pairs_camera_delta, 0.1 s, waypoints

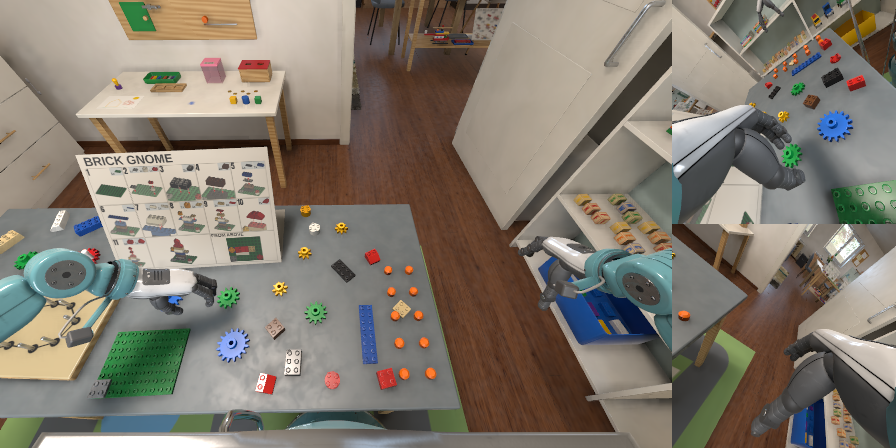R 400 105 538, 0 62 78, 15 -78 61, 96, tips 15 -12 123, 21 106 124, 4 106 125. L -298 168 558, 0 62 78, -91 32 -26, 44, tips 15 -16 125, 24 -75 125, 6 -75 126. Base. Head 0 52. Camera 632, 0 -62 -78

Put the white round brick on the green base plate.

R: position x=+0 y=+0 z=+0 rotation rx=+0.0 ry=-0.1 rz=+0.1 thumb thumb_x=+0 thumb_y=+0 thumb_z=+0 index index_x=+0 index_y=+0 index_z=+0 | L: position x=+97 y=-62 z=+47 rotation rx=+0.0 ry=-10.8 rz=-14.1 grip=-7 thumb thumb_x=+1 thumb_y=-6 thumb_z=-1 index index_x=+0 index_y=+3 index_z=-1 middle middle_x=+0 middle_y=+3 middle_z=+0 | base forward=+0 left=+0 turn_left=+0.0 | head pan=-0.3 tilt=+0.1
